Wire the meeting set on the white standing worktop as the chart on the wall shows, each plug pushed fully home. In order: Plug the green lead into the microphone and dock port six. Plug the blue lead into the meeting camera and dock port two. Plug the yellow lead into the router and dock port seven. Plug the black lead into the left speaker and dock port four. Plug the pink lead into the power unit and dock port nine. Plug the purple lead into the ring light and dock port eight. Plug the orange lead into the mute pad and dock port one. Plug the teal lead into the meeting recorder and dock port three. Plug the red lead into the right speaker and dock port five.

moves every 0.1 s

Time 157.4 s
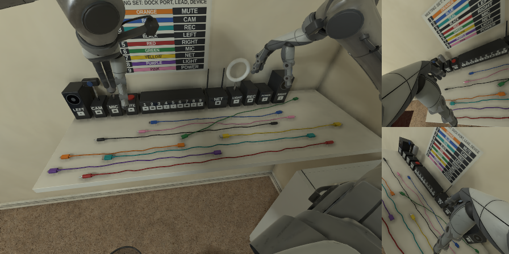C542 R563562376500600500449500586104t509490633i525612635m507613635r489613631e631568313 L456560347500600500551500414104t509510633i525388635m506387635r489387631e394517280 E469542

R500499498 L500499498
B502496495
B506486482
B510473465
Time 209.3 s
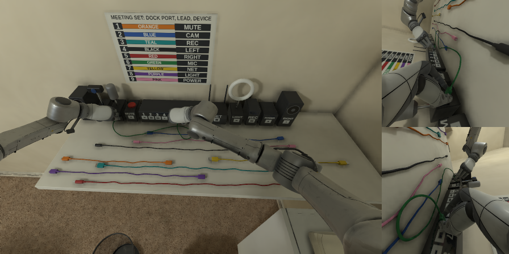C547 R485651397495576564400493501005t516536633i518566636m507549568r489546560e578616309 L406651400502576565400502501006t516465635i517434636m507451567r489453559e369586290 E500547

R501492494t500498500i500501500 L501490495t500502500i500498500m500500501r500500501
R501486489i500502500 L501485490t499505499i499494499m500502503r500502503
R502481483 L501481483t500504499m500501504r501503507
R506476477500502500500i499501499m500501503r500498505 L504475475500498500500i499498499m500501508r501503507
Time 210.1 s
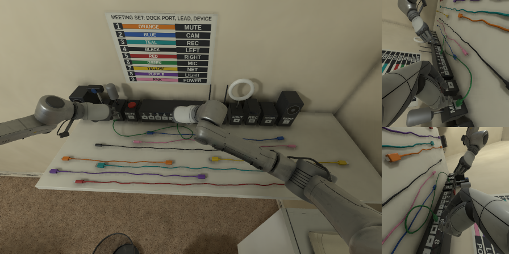C547 R495637384503576565401493512007t516534634i517569636m507546575r489544568e589620302 L412637387492576564401501486011t515468634i516430635m507453576r489457570e359569280 E500547

R549498492499517499500m500501504r500500503 L530496493499483500500m500500502
R543500494499515499500 L529498494500485499500m500500502
R536499494500513499500m500500502 L523497493500488499500m500500502
R530498494500511499500 L518497492499489499500m500500502
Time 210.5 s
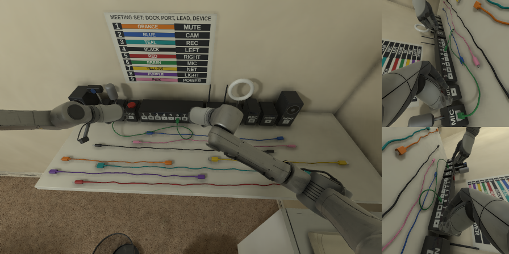C547 R512636381516577562406494532007t516534634i517568635m507547579r489544571e595624294 L422636385479576561406502465010t516468634i517430635m507453578r489457571e364548292 E500547

R532498494500512499500 L516497493499488500500m500500502
R540499493499515499500m500500501e508508484 L521498494499485500500
R548500493499517499500e510509482 L525499495500483501500e539476536
R552499494499518499500 L528500495500481502500e536488532
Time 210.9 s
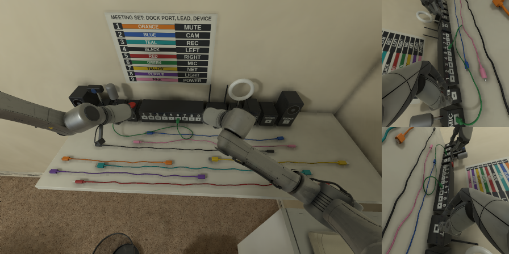C547 R529636379529577556414495551007t516534634i517568635m507547580r489544571e600627287 L430635383468577556415503447010t516468634i517430635m507453580r489457571e377533305 E500547

R552499495500518499500 L529501495499481502500e534498529
R551499496500518498500 L529500496499481501500e533504527
R551500496499518498500 L529501497499481501500e532509526
R551499497499519499500 L529501498500481501500e532514525
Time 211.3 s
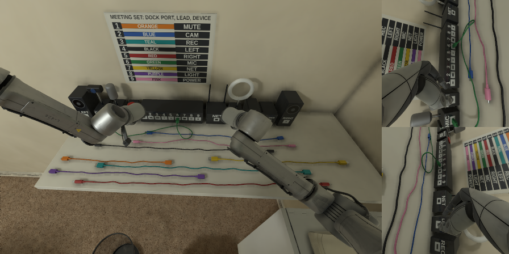C547 R550636377543577547429496570007t516534634i517568635m507547580r489544571e605628280 L440635382454577544433502426010t516468634i517430635m507453580r489457571e389533315 E500547

R551499499499519499500 L530501499500482501500e532518523
R552500500499518498500 L530501500499482501500e534519522
R552500500499518498500 L530501501499481501500
R552500500500518499500 L531501502500481500500
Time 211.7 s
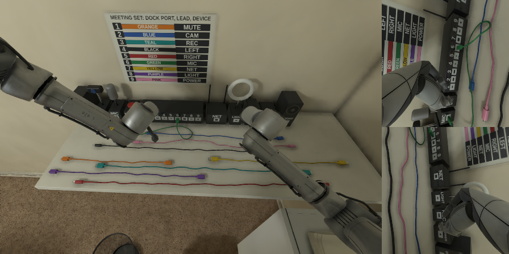C547 R572636376554577533449498586007t516534634i517568635m507547580r489544571e609628276 L450636382443577530455501411010t516468634i517430635m507453580r489457571e402539324 E500547

R552501501500519499500 L531502502500482500500
R552500502499518498500 L530502503499482500500
R550503501499518498500 L529504503499482500500e545512514
R546510501499516499500 L528510503500482500500
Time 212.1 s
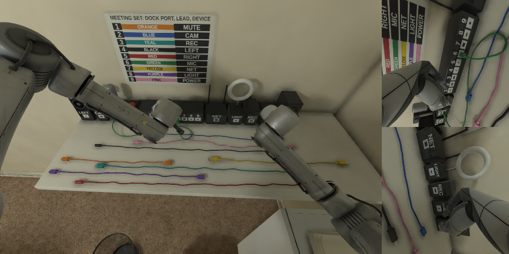C547 R593637376561577518473499596007t516534634i517568635m507547580r489544571e612627274 L461636383437577514479500402010t516468634i517430635m507453580r489457571e419543330 E500547

R537517501500513499500 L525517502500484500500
R522522500500508499500 L518524500499489500500
R509522499500504499500 L509526499499494499500
R500518499 L502521498
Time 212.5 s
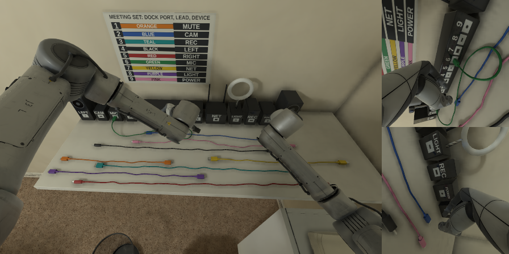C547 R604644376563577509486500599007t516534634i517568635m507547580r489544571e611628271 L468643383435576502496500400010t516468634i517430635m507453580r489457571e431552333 E500547

R498513499 L499515498
R498509498 L500510498
R500506498 L500507499e507505501
Re501497501 Le505502500
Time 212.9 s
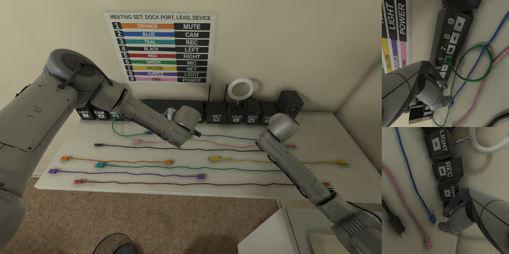C547 R604650376564577509486500599007t516534634i517568635m507547580r489544571e611630270 L469649383436577502497500400010t516468634i517430635m507453580r489457571e433555333 E500547

hold
hold
R498499499
hold
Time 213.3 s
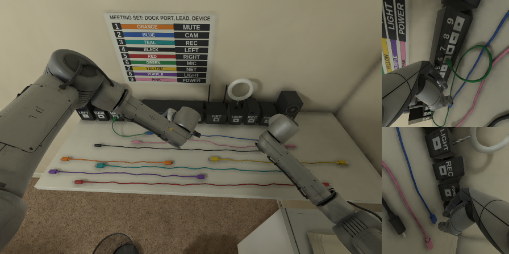C547 R604650377564577509486500599007t516534634i517568635m507547580r489544571e611629270 L469650384436577502497500400010t516468634i517430635m507453580r489457571e433556333 E500547

hold
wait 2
R498498499 L498499499
hold
hold
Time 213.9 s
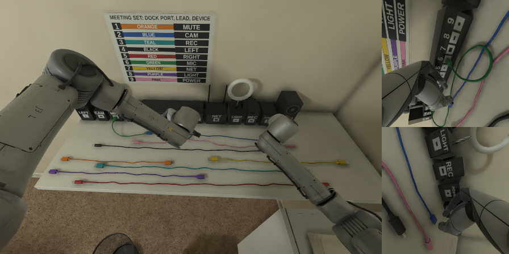C547 R604650377563577509486500599007t516534634i517568635m507547580r489544571e611629270 L469650384436577502497500400010t516468634i517430635m507453580r489457571e432556333 E500547

hold
R498504499t500498500i500502500
R498510499500501500500
R498514498
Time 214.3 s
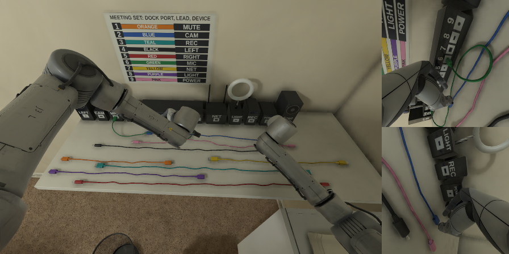C547 R604653377564577508487500599010t515532634i517569635m507547580r489544571e610630270 L469650384436577502497500400010t516468634i517430635m507453580r489457571e432556333 E500547

R499513499
R498511499
R499508499 L498499498
R499504498
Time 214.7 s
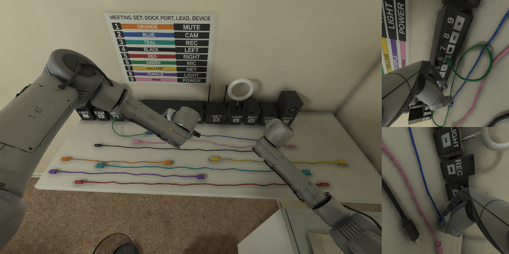C547 R604658377564577508487500599010t515532634i517569635m507547580r489544571e609631268 L469650383436577502497500400010t516468634i517430635m507453580r489457571e432556333 E500547

hold
Ri499500500
hold
Rt501503500i500498500
Rt501505500i501495500
Rt501506500
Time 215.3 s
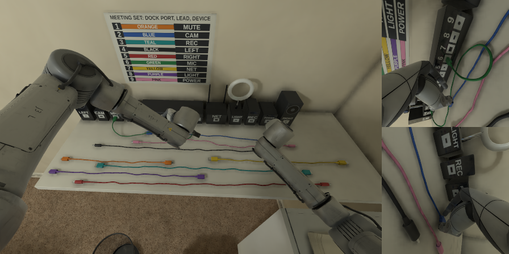C547 R604658377564577509487500599008t516533635i516569636m507547580r489544571e609632268 L469650384436577502497500400010t516468634i517430635m507453580r489457571e432556333 E500547

Rt501505500i501494500
Rt501505500i501493500
Rt500501500i500495500
Rt501512496i502487495m500500498r500500499
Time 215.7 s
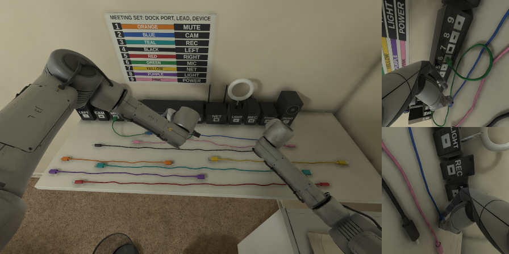C547 R604657377564577509487500599004t516536635i516566637m507547580r489544571e609632268 L469650384436577502497500400010t516468634i517430635m507453580r489457571e432556333 E500547

Rt502523491i504477490m500500496r500500497
Rt504532485i506469484
Rt504531486i506470486m500500497r500500497
Rt504531487m500500497r500500497
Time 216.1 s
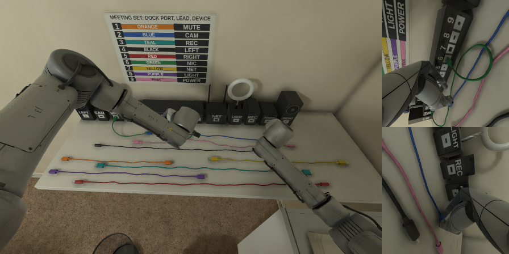C547 R604658377564577509487500599001t517538634i517564636m507547577r489544568e609632268 L469650384436577502497500400010t516468634i517430635m507453580r489457571e432556333 E500547

R501499499t503530487m500500497r500500497
R502497499t503530487m500500497r500500497
R505497499t503531487m500500497r500501497
R508497498t502524491i504477491m500500497r500501497
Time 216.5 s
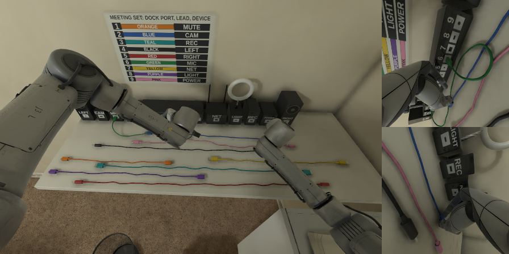C547 R605657377563577508487500599001t517538634i517564636m507548573r489544564e610631268 L469650383436577502497500400010t516468634i517430635m507453580r489457571e432556333 E500547

R515498498t501515495i502485495m500500497r500501497
R522498498t501514495m500500497r500501497 L499499499
R527499497t501514495m500500497
R526499497t501514495m500501497r500501499
